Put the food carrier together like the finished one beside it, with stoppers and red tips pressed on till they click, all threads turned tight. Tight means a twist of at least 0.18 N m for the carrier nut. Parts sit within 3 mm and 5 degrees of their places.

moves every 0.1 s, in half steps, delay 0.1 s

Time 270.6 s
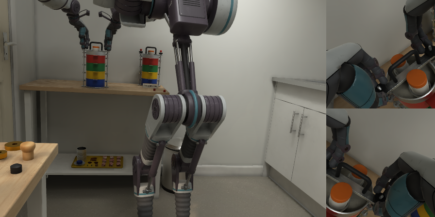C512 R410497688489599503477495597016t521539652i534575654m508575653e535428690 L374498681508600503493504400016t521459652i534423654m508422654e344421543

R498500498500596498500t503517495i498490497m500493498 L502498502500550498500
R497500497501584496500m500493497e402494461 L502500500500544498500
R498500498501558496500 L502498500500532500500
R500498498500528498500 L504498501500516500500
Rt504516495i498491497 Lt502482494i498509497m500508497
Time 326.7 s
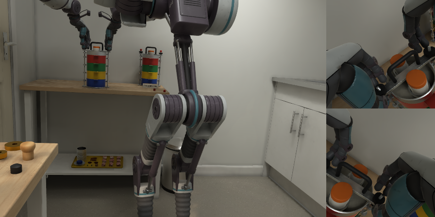C512 R411497688491600502463495593029t521534653i534583654m509583655e539427691 L375498681508600505507504400029t521466653i533417654m509417654e344420543

R500500502498456502500 L500500498500436502500
R502500502498464502500 L502498500500434502500
R503500503500466502500 L504498501500432502500
R502500502500466502500 L504500501500434502500
R500500502500468502500 L502500500500440502500e513472562
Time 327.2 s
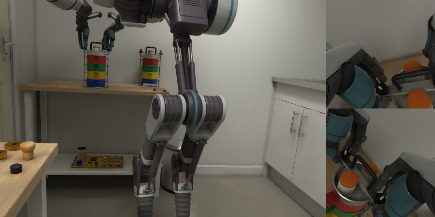C512 R411497687491600499432495573029t521534653i534583654m509583655e548429693 L375498681504600509560505420029t521466653i533417654m509417654e345416552

R500500502498480502500 L500500500500462502500
hold
hold
hold
hold
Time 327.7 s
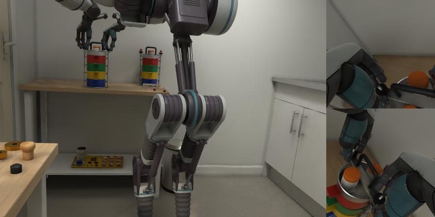C512 R411497688490599496424495565029t521534653i534583654m509583655e550430693 L375498681501600510576505435029t521466653i533417654m509417654e346414557

R500500500
R500502500
R498502500
hold
hold
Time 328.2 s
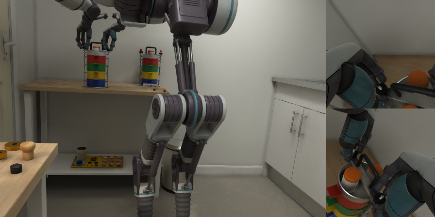C512 R411498688490599496424495565029t521534653i534583654m509583655e550430693 L375498681501600509576505435029t521466653i533417654m509417654e346414557

hold
Rt500501500i499499500m500498500 Lt501499500
Rt500504500i499495500m500495500 Lt501496500i500504500m500504500
hold
Rt500504500i500495500m500495500 Li500504500
Rt500502500i500499500m500499500 Lt500497500i500499500m500501500
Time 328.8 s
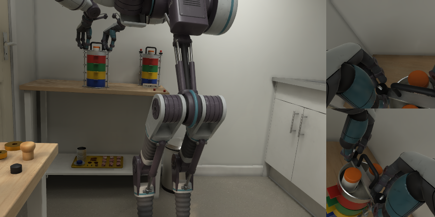C512 R411498688490599496424495565022t521536653i533579654m509579655e550430693 L375498681501600509576505435023t522463653i534420655m509420654e346414557

Rt502516496i499494498m500493497 Lt500502500i500501500m500499500
Rt503528490i498488496m500487494 Lt501490497i499506498m499505498
Rt503531488i498487495m499486493 Lt502479493i499512497m499510496
Rt504532487i498485495m499484493 L500500500500504500500t502476492i498513496m499512496
R500498502502512500500t503531488 L498500502500524500500t502477492i498513496
R500498502502526500500t503529489i498486495m500485494 L498500502500548500500t502476491i498514496m499511496
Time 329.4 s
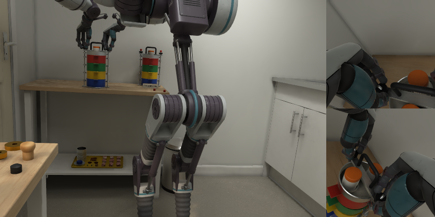C512 R411498687490599496425495565015t522540652i533576654m508576654e550430693 L375498681501600509574505433016t522459652i534421654m509423653e346414557

R500500500500534500500t502527490i498487495m500486494 L496500501500562498500t502475491
R500500500500534500500t502522493i499490497m500489496 L496500499500568498500t503476491e493518447
R498498500500534500500t502521493 L498502502500568498500t503473490i497515495m500512495
R500500500500540500500t501515496i499494498m499492497 L500502502500566498500t503471489i497516494m500512495
R498500500500548500500 L498500502500560498500t503470488i497517494m500513495
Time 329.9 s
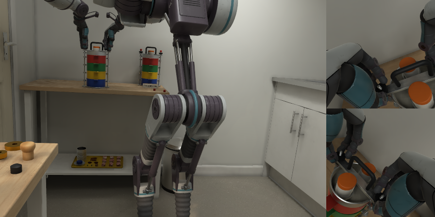C512 R411498688489599499450495587016t521539653i534576654m509577654e543429692 L374498681507600506522504402015t521458652i534422654m508424653e344419544

R498500498502554498500t501516495 L500500502500556498500t503472489m500512495
R498500498500558498500t502517495e432486483 L500500502500554500500t503474490i498515495e495520503
R498500498500576498500 L500500502500554500500t503475491m500511496
R498500498500596498500t502518494i498492498m500490496 L500502502500554498500t503476492i498513496m500510496
R498500498500592498500t502519494e392498461 L500500502500548498500t503477492
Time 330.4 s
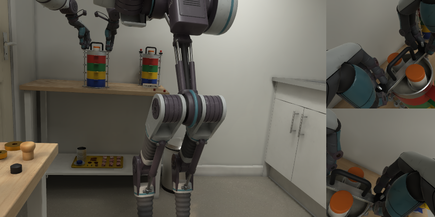C512 R411498688490599505511496599016t521539653i534576654m509577654e523428687 L374498681509600502473504404015t521459652i534423654m508424653e343423546

R498500498500574498500 L502500500500540498500t503479493i497512497m500509497
R498498498500544498500t502518494 L502500500500524500500t503480493m500508497
L504500501500510500500i498511496
R500500498500502498500t502517495 Lt502481494i498511496m500507497
Rt502515496i499493498m500491497 Lt502482494
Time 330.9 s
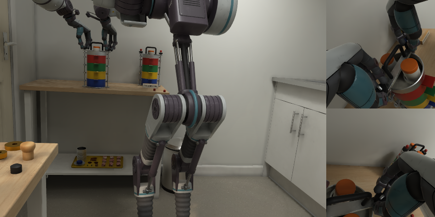C512 R411498688494599508544495590016t521540653i533576654m509577654e512428682 L374498681510600500455505411016t522459652i534422654m508424653e343425549

Rm499491496 L500500500t502481494
hold
Ri499492497
hold
Rt501514496i499493498m500492497 Lt502483495i499510497m500506498
Rt501506498i499497499m500496498 Lt501492498i499504499m500503499
Rt500499500i500500501m500501500 Lt500501500i499500500m500499500
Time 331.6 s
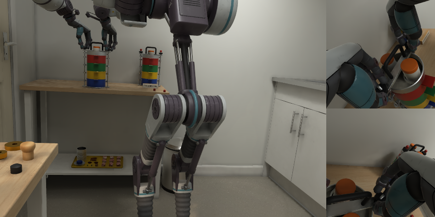C512 R411498688494599508544495590017t522539653i534577654m508577654e512428682 L374498681510600500456505411017t522460653i534422655m508424654e343425549

Ri500501500 Li500499500
Rt500499500 Li500499500m500499500
Ri500501500m500501500 Lt500501500i500499500m500499500
Rt500498500i499502500m500502500 Lt500502500i500498500m500498500
Rt500496500i499504500m500504500 Lt500503500i500497500m500496500
Ri499504499 Li500497500
Rt500498500m500502500 Li500499500
Ri500501500 Lt500502500
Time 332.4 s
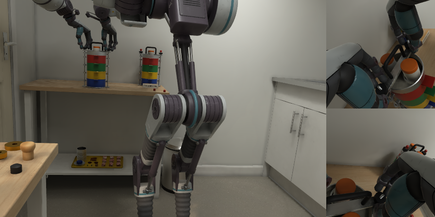C512 R411498688494599508544495590028t521534653i533582654m508583655e512428682 L374498681510600500455505411026t521464653i534417655m508419654e343425549

R502500500500482500500t500499500 L502500500500490500500
R502500502500458500500m501500500 L502502498500476500500m501499501
R503498503500428500500 L502500498500462500500t500501501
R506498501500404500500 L502498498500452500500t500501501
R505498503500406502500 L504498499500448502500
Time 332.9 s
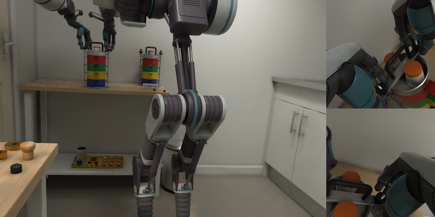C512 R411498687492600505499495600029t521534653i533583654m509583655e525425687 L374498681510599502479504402029t521466653i534418655m509417655e343422545

R505498503500426502500 L504500499500446502500e503482486
R502500502498440502500 L502500498500446502500e500500492
R498500502498444502500 L498502498500444500500e497518497
R498502502500452502500 L498502500500438500500
R502498502499462504500 L500500500502434502500e502496527
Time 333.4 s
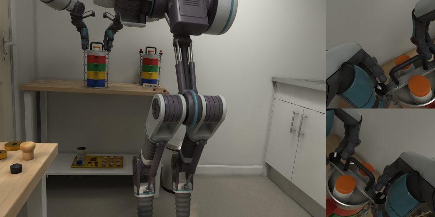C512 R411498687491600501449495586029t521534653i533583654m509583655e540425691 L374498681508600506523504403029t521466654i534418655m509417655e343422544

R502498502497466503500 L504496501502432502500
R502498502498466502500 L504500501500432502500
R500500502500466500500 L503500503500436502500
R500500502500474502500 L502500502500452502500
hold
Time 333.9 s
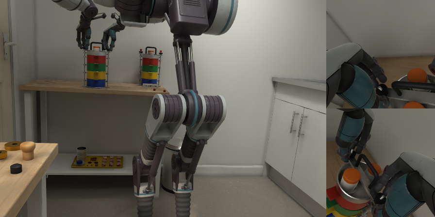C512 R411498688490599497425494565029t521534653i533583654m509583655e550428693 L375498681502599510574506433029t521466654i534418655m509417655e346415556

L498502498498494502500
R498500498500500500500
hold
hold
hold
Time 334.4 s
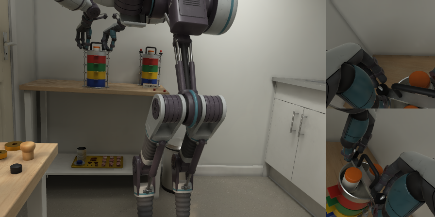C512 R411498687490599497424494564029t521534653i533583654m509583655e550428693 L374498681501600510576505435029t521466654i534418655m509417655e346415557

Rt500501500i500499500m500498500 L502500500t500497500i500502500m500503500
Rt500504500i500496500m500495500 Lt500494500i500505500m500505500
Rm500495500 Li500505500m500506500
Ri500496500m500495500 Lt500498500i500502500m500501500
Rt500499500i501500500m500499500 Lt501491497i499503499m499504498
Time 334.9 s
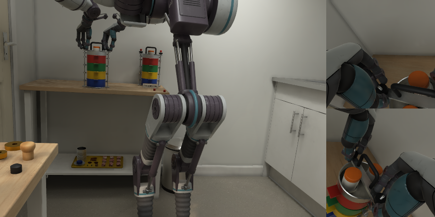C512 R411498688490599497424494564022t521536653i533579654m509578655e550428693 L375498681501600510576505435022t521463654i534421655m509421655e346415557

Rt501514496i499494498m499493497 Lt502481494i498508497m499508496
Rt503527491i498488496m499487494 Lt502476492i498510496m499510495
Rt504534487i498484494m499484492 Lt502476492i499511497m500510496
R500498500500504500500t503529490i498487496m499486494 L498500500500504500500t503474490i499512496m500511495
R500498502500514500500t503526491i498488496 L498498500500520500500t503472490i498513496m500512495
R498498502498524500500t502525492i498489497m499488495 L500498500500538500500t503473490m499512495
R498498500500530500500t502523492 L498500500500558500500
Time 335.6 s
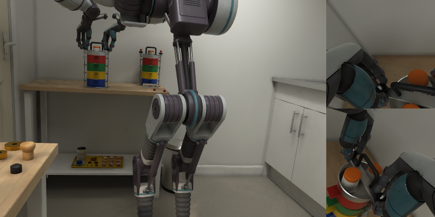C512 R411498688490599497428494569017t522539652i533577654m508576654e549428693 L375498681502600509570505429018t521460653i534422654m509423654e345416553

R498498500500532500500t502526491 L498500502500572498500t502475491i498512496m499511495
R498498500500534498500t502527490i498488496m500488495 L498500502500572498500
R500498500500538498500 L500500500500566498500
R500498500502540500500t501525491i498489496 L500500502500560498500t503477492i498511496m500511496
R500498500502548500500t501524492i498490497m500489496e446484486 L500500502500558498500
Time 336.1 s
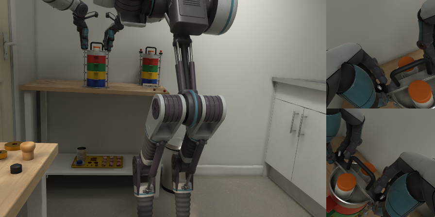C512 R411498688489599499452495588017t522539652i534576654m509576654e541426691 L375498681507600505519504402017t520460653i533422654m508422654e344421544

R498498500500564498500t501523492 L500498502500558498500e498510502
R497498497500576498500 L500500502500556498500e496524509
R497500495500582498500t502521493i499491497m499489495 L498500500500548498500t503476491i499512496
R497498497500584498500t502520494 L500498500500540500500
R497498497500574498500i499492497m500490496 L502498500500536500500
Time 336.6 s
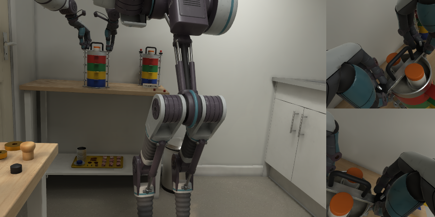C512 R411498688490599505504496600017t521539652i534576654m509577655e525426687 L375498681509600502476504403018t521460653i533422654m509422654e343424545

R499498496500556498500t501519494 L502498500500532498500
R499498496500532498500 L502498500500520498500
Lt502475491m499512495
R500498498
Rt502520494m499488495
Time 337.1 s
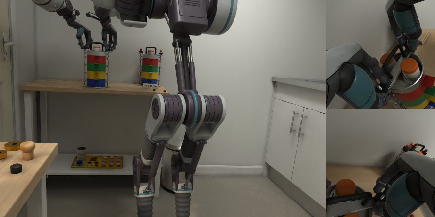C512 R411498688494600508544496589017t521539652i534576654m509578655e512429683 L374498681510599500455505411017t521460652i534423654m509422654e343426549

Rt502516495i498493498m499490496 Lt503479493i498510497m500510496
Rt501506498i499497499m500496498 Lt501492498i499504499m500504499
Rt500499500i500501500m501500500 Lt501500500i500499500m501500500
R500498498500502500500m501501500 Lt500501500m500499500
Ri500501500m500501500 Li500499500
Rt500499500i500501500m500501500 Lt501500500i500499500m500499500
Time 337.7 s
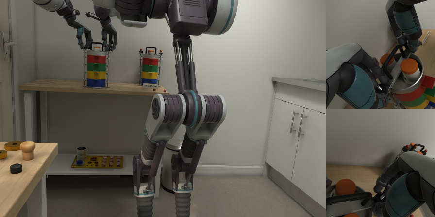C512 R411498688494600508545496589020t521537653i534578654m509579655e512429683 L375498681510599500455505411021t520462653i534421654m509421654e343426549

Rt500498500i500502500m500502500 Lt501502500i500497500m500498500
R500500500t500497500i500503500m500503500 Lm500497500
Rt500498500 Lm500498499
Lt500501500i500501500
R500500500500496500500t500499500 Lt500502500i500500501m500499500
R500500500500476500500t501499500i499501500 L498502500500488502500
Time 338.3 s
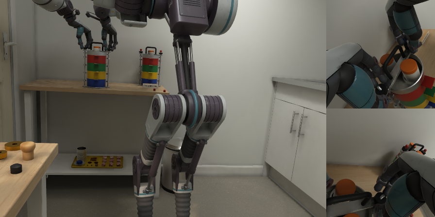C512 R411498688494600508545496589027t521535653i534581654m509583655e512429682 L375498681510599500455505411026t521464653i534418654m508418654e343426549

R502500502500452500500 L500502500500472502500i500499500
R505500503500424500500 L502500498500460500500
R506500501500404502500m500500499 L505498497500452500500e501490476
R506498501500408502500 L503498497500446500500m501500500
R503498503500426502500 L502498498500444502500i499499500
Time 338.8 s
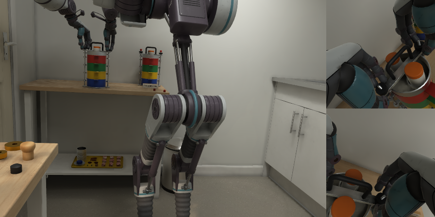C512 R411498688492600504497495600028t521534653i533582654m509583655e526425687 L374499681509600502480504402028t521466653i534418654m508417654e343424545

R500500502500440502500 L500500500500444502500e501494496
R500500502498446502500 L500502500500442500500
R500500502498454502500 L500502500500436500500
R502500502499462504500 L502498500502432502500e505482532
R502500502499466504500e534504506 L504498501502432502500
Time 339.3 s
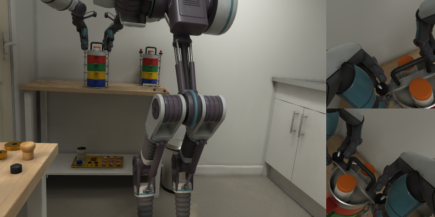C512 R411498688491600499442495582028t521534653i533582654m509583654e545427692 L375498681507600507537504407029t521466653i533417654m509417654e344420546

R502500502498466502500 L504500501500434502500
R500498502498468500500 L502500500500438502500
R500502502500478502500 L500502500498460502500
R500500502500492502500 L500500500498484502500
hold
